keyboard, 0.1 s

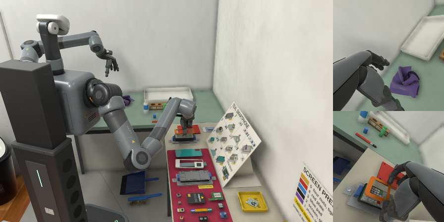R 85 736 1217, -1 100 1, 10 -1 99, 23, tips 16 19 108, 26 73 110, 6 44 66, -13 42 59. L -356 524 1601, 0 100 0, -33 0 -94, 96, tips 17 13 122, 29 -106 123, 6 -107 125, -18 -107 121. Base. Camera 792, -1 45 89, 100 2 0

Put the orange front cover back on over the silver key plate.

R> d1 f1 s2 x15
